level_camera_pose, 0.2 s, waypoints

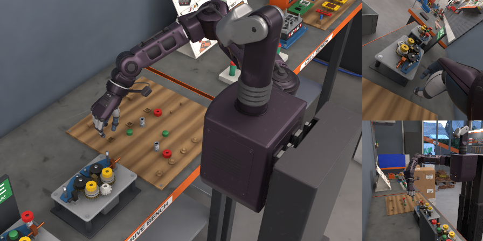R -176 972 1037, -1 100 0, -68 -1 -73, 14, tips 13 20 105, 13 58 105, 5 37 62, -8 34 55, -17 33 50. Base. Camera 1990, 2 67 75, 100 -3 0
R456743509499600500432499427014t500500500i500500500m500500500r500500500l500500500 B500500500

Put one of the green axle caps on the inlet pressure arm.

R461744522500600500429500430014
